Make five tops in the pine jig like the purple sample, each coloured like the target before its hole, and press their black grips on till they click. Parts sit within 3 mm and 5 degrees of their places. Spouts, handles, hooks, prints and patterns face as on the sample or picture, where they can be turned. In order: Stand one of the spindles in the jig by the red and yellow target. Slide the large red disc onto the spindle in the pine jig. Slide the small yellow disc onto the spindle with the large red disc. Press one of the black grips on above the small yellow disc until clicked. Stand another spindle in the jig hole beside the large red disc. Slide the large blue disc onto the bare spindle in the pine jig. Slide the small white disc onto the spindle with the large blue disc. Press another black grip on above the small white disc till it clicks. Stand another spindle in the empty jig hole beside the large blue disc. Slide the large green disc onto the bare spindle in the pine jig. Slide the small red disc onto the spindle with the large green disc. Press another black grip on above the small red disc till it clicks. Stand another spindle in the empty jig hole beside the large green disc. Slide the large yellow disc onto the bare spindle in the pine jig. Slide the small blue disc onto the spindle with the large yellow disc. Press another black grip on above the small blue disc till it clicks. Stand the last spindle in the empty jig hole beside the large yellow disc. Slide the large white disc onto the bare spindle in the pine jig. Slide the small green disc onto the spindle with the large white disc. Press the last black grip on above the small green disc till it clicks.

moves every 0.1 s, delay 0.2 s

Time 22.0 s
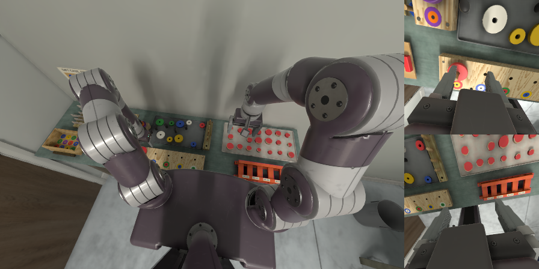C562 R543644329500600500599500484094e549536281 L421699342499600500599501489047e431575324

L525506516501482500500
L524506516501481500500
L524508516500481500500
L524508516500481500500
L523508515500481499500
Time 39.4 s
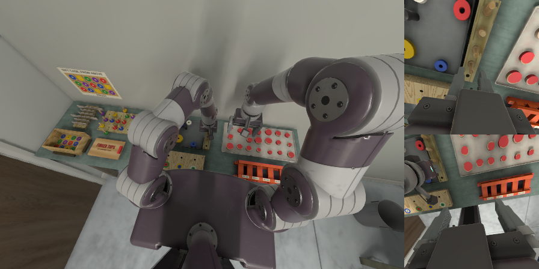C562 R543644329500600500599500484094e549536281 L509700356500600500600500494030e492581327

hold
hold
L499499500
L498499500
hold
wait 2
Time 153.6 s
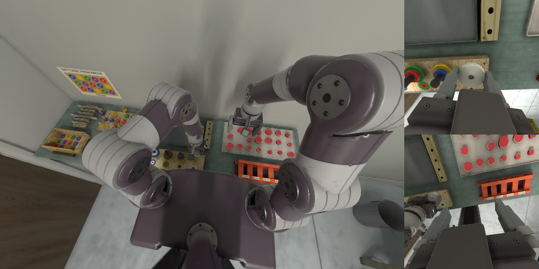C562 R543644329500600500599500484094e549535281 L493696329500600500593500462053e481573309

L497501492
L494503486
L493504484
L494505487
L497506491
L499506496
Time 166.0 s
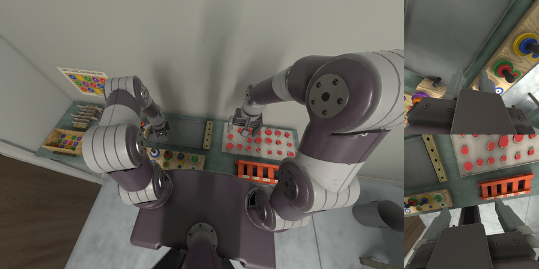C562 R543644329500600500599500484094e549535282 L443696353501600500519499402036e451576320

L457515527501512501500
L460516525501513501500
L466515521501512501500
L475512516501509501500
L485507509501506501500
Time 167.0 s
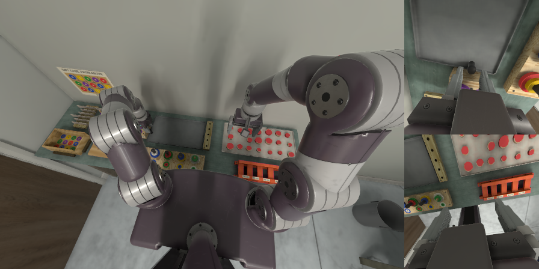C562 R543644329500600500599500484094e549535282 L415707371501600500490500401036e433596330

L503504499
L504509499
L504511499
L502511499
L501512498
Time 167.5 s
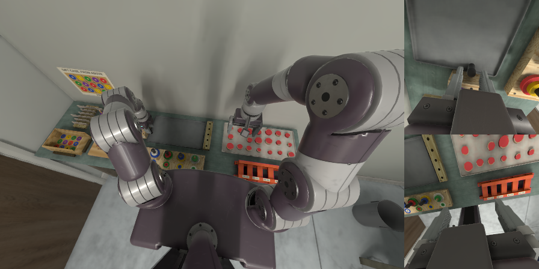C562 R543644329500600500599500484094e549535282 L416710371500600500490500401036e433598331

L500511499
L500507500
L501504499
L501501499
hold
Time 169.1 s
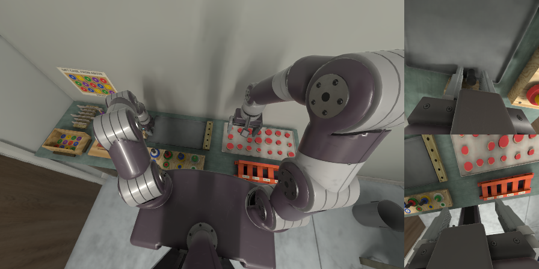C562 R543644329500600500599500484094e549535282 L416716371500600500490500401025e433603332

L501494498
L503485497
L510478493500499500500e508481491
Re500501501 L522474486500496500500e515474489
L533474479500492500500
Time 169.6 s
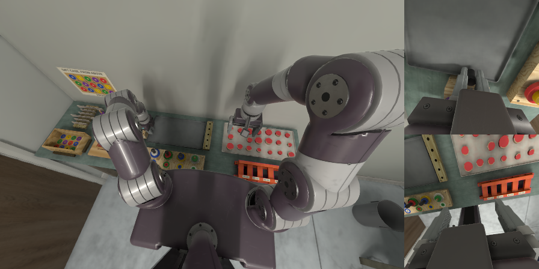C562 R543644329500600500599500484094e549535281 L417713370500600500490500401020e434600331

L540478474500489500500
L544483472499488500500
L545487472499487499500
L545489472499487499500
L545490470499487499500
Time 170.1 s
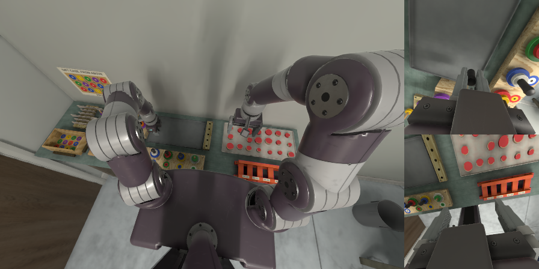C562 R543644329500600500599500484094e549536282 L434702361499600501505501400020e444585324

L545492470499488499500
L545493470500488499500
L546493471500487500500
L545494471499487499500
L546496471499487499500
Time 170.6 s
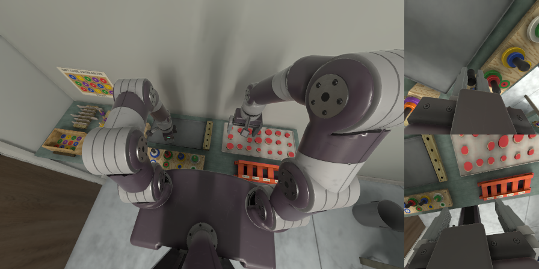C562 R543644329500600500599500484094e549536282 L460697345499600501530501405020e461575316

L546496471500487499500e528494483
L544496472500488499500e526495482
L541497473499488499500e525497483
L534498478499488499500
L526499483499490499500
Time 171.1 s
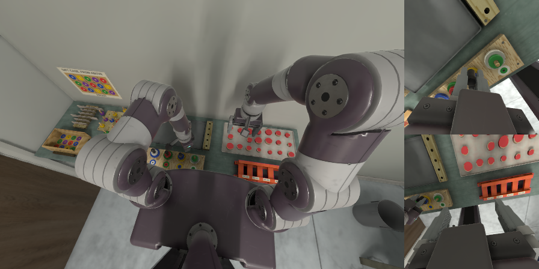C562 R543644329500600500599500484094e549535282 L481695332499600501549501413020e473572309

L516499489500494499500
L507499494500497499500
hold
hold
L500500500
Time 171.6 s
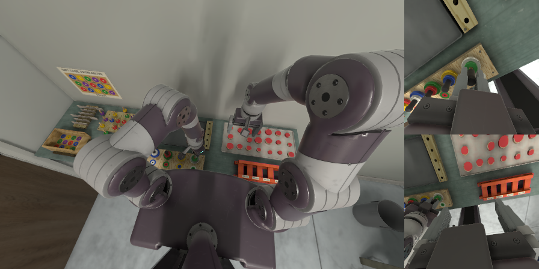C562 R543644329500600500599500484094e548535282 L493694325500600500561500421020e480571304

L498502498
L494505496
L494508495
L496508496
L499506498
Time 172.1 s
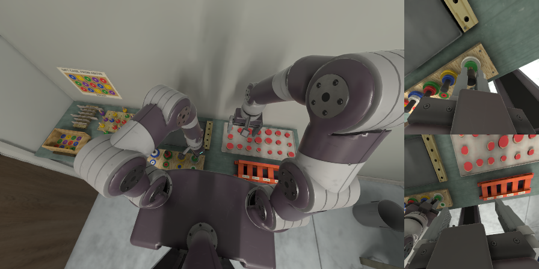C562 R543644329500600500599500484094e549535282 L492696324500600500561500421020e480573305

L500506499
L500508499
L499510499
L500511500
L500511499
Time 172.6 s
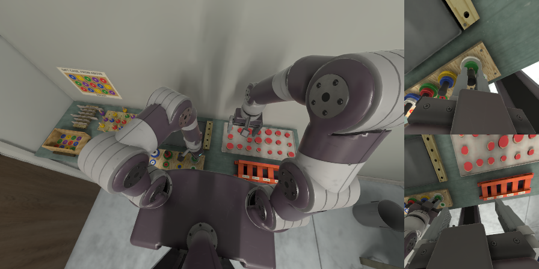C562 R543644329500600500599500484094e549535282 L491700323500600500561500421020e481575306

L500509499500500500500
L499510499
L499511499
hold
hold
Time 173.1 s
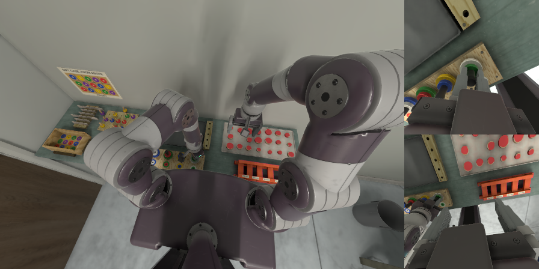C562 R543644329500600500599500484094e549536283 L491703324500600500561500421020e482579309

hold
L499502499
L499498499
L500496499
L500494499
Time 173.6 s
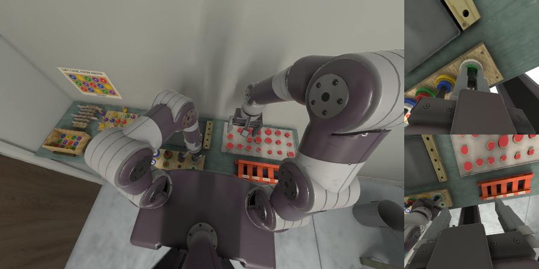C562 R543644329500600500599500484094e549535282 L491704324500600500561500421020e482579308

L500495499
hold
hold
hold
hold
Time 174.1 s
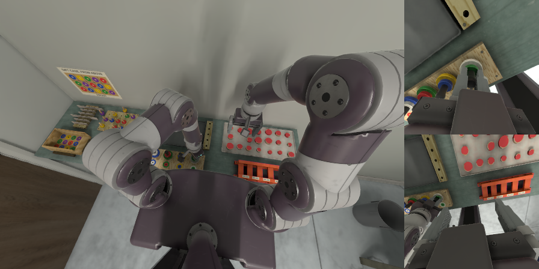C562 R543644329500600500599500484094e549535282 L491702323500600500561500421020e482578308

hold
L499500499
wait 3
L499502499
L499504499
L500503499
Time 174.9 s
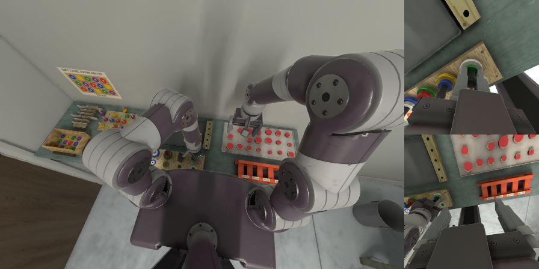C562 R543644329500600500599500484094e549535282 L491702323500600500561500421020e482578308

L500501499500500500516
hold
hold
hold
L500498500
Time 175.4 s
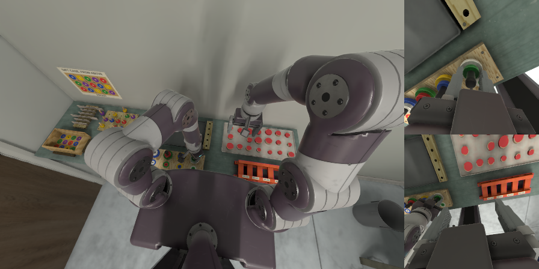C562 R543644329500600500599500484094e549535282 L491704323500600500561500421036e482579308

L500490500
L499480499
L499467499
L500458500500500500524
Re499500500 L501454502e490463483
Re501500500 L501456503e493464489
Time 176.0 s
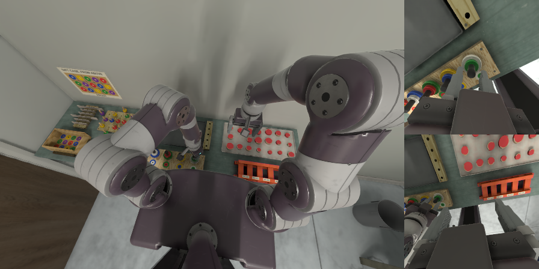C562 R543644329500600500599500484094e549535282 L491693323500600500561500421036e480572305

Re500501500 L501465504e496471495
Re500500498 L501476505e498480498
L500487504e499490500
L500495501
hold
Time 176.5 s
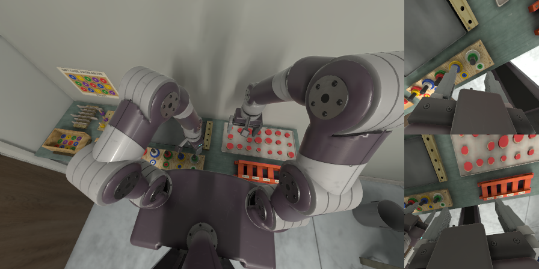C562 R543644329500600500599500484094e549536282 L492675326501600500561500421060e476556299

hold
hold
hold
hold
hold
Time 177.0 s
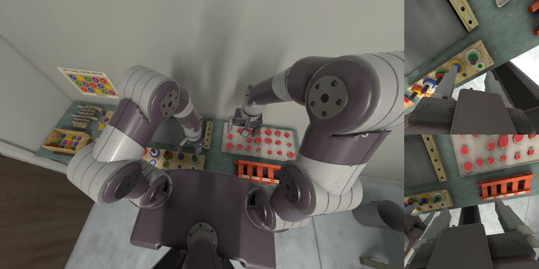C562 R543645329500600500599500484094e549536282 L492675326500600500561500421060e476555300

hold
hold
hold
hold
hold
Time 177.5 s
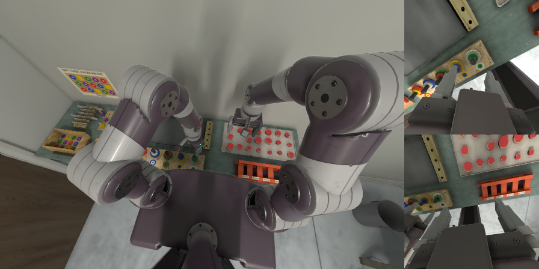C562 R543645329500600500599500484094e549536282 L492675326500600500561500421060e476555300

done
